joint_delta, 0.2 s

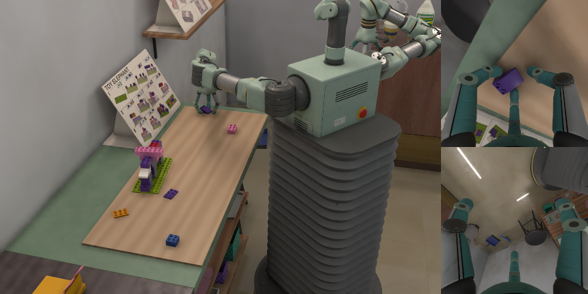R joints 121 91 -87 130 -132 154 92, 261 -429 238, 0 0 -100, 37 93 0, 142, tips 0 -82 147, 71 41 147, -71 41 147. L joints 88 14 -101 53 -114 95 -149, 636 127 25, 0 0 -100, -93 -36 0, 49, tips 0 33 147, 28 -16 147, -28 -17 147. Torso joints 348. Base. Camera -1092 1177 1056, 72 -46 -52, -55 -83 -3

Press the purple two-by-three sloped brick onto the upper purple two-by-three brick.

L499501500500500499500499t500497500i498501500m502501500
